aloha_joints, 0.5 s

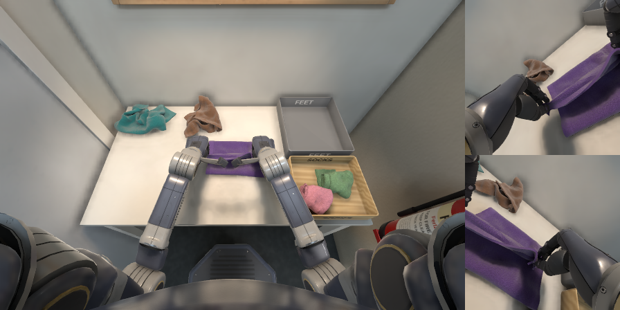R joints 15 3 -36 98 -16 -53 23, 504 -93 874, 22 1 -98, 97 4 22, 3, tips 15 36 125, 21 54 126, 5 55 125, -13 47 121, -27 49 110. L joints -24 1 8 99 -13 -52 16, 502 107 877, 21 -1 -98, -98 5 -21, 0, tips 15 -36 125, 22 -52 126, 4 -51 126, -13 -47 122, -27 -49 110. Torso joints 662. Base. Head 0 58. Camera 101 0 1508, 53 0 -85, 0 -100 0
[-0.425, 0.021, 0.138, 1.733, -0.222, -0.916, 0.288, 0.00, 0.015, -0.036, 0.125, 0.022, -0.052, 0.126, 0.004, -0.051, 0.126, -0.013, -0.047, 0.122, -0.027, -0.049, 0.110, 0.269, 0.044, -0.630, 1.705, -0.277, -0.920, 0.401, 0.03, 0.015, 0.036, 0.125, 0.021, 0.054, 0.126, 0.005, 0.055, 0.125, -0.013, 0.047, 0.121, -0.027, 0.049, 0.110, 0.662, 0.000, 0.000, 0.000, -0.001, 1.012]

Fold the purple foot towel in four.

[-0.425, 0.024, 0.138, 1.731, -0.220, -0.922, 0.286, 0.00, 0.017, -0.056, 0.117, 0.020, -0.038, 0.120, 0.005, -0.046, 0.122, -0.013, -0.047, 0.122, -0.028, -0.049, 0.110, 0.267, 0.049, -0.630, 1.701, -0.280, -0.927, 0.401, 0.00, 0.017, 0.056, 0.118, 0.020, 0.040, 0.121, 0.005, 0.051, 0.123, -0.013, 0.047, 0.121, -0.027, 0.050, 0.110, 0.662, 0.000, 0.000, 0.000, -0.001, 1.012]
